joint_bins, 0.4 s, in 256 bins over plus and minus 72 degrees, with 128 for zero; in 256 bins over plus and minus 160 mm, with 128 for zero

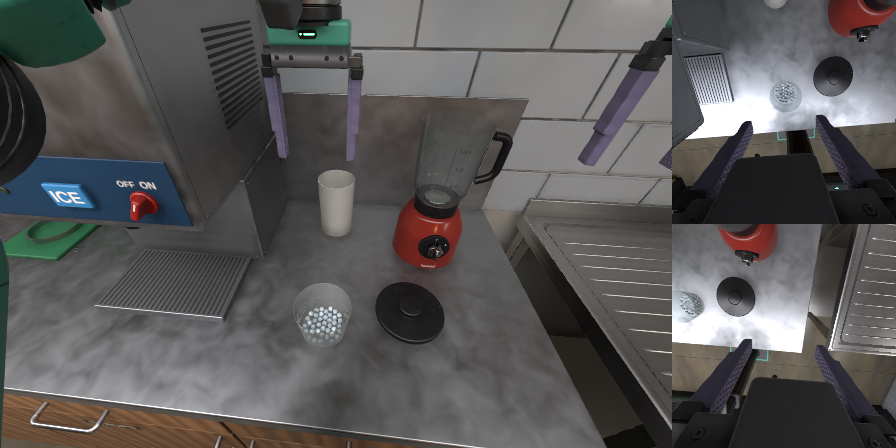R joints -27 146 48 64 133 -112 20, 459 -307 1302, 0 0 -100, 0 -100 0, 80. L joints 146 6 -121 58 147 -105 44, 471 68 1287, 0 0 -100, 0 -100 0, 80. Torso joints 799. Camera 138 8 1440, 76 8 -65, 10 -99 0

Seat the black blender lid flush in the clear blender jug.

131 123 127 141 127 137 129 245 128 128 128 128 128 128 128 255 128
